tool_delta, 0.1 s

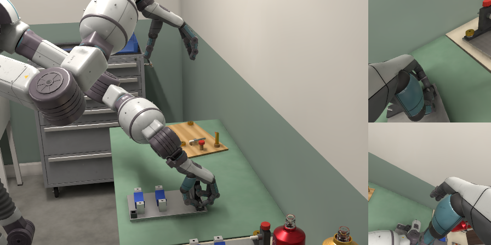R -51 369 1521, 0 100 0, 100 0 3, 119, tips 21 -14 152, 30 130 154, 6 130 155. L 41 871 1422, -2 99 -13, -98 -5 -19, 5, tips 24 -39 133, 27 -73 135, 9 -55 85. Camera 892, -1 37 93, 100 2 0

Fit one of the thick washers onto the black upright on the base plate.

R500500500 L500500500500500500497t501498500i500502499m500500499
